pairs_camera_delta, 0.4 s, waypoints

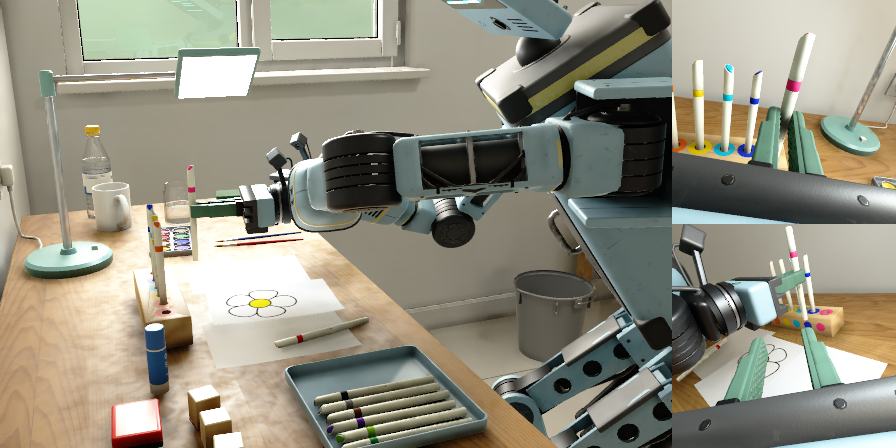R -118 -45 1290, -49 31 -81, -87 -13 48, 34. L -228 -23 1149, -98 8 -19, -21 -27 94, 10. Base. Camera 461, -1 -96 -29

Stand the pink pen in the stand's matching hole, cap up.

R: position x=+0 y=+0 z=+0 | L: position x=-53 y=+9 z=-10 rotation rx=+0.5 ry=+0.2 rz=-1.0 grip=-10 | base forward=+0 left=+0 turn_left=+0.0
